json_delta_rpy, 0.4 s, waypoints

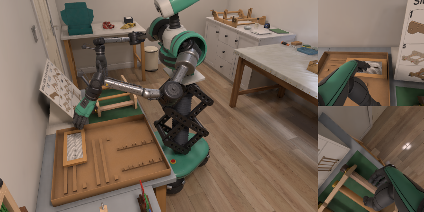R 500 -171 121, 0 87 -50, 10 -49 -86, 38, tips 15 20 124, 21 73 125, 4 74 126, -13 74 122, -27 76 109. L 620 314 132, -10 -44 -89, -84 -44 31, 96, tips 15 14 122, 21 -109 123, 4 -109 124, -12 -110 120, -28 -107 100. Base. Camera 565 1252 750, -27 -80 -54, -95 32 0

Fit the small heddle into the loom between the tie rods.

{"right": {"position": {"x": 0.0, "y": -0.1, "z": -0.1}, "thumb": {"thumb_x": 0.1, "thumb_y": 0.1, "thumb_z": 0.0}, "middle": {"middle_x": 0.0, "middle_y": -0.1, "middle_z": 0.0}, "little": {"little_x": -0.1, "little_y": 0.7, "little_z": -0.1}}, "left": {"position": {"x": 56.3, "y": 54.9, "z": -6.1}, "rotation": {"roll": 14.2, "pitch": -10.0, "yaw": -20.4}, "thumb": {"thumb_x": -0.1, "thumb_y": 1.0, "thumb_z": -0.2}, "index": {"index_x": -0.1, "index_y": -0.2, "index_z": -0.1}, "middle": {"middle_x": 0.0, "middle_y": -0.4, "middle_z": -0.2}, "ring": {"ring_x": -0.1, "ring_y": 0.1, "ring_z": 0.0}, "little": {"little_x": -0.3, "little_y": -0.8, "little_z": -0.1}}}
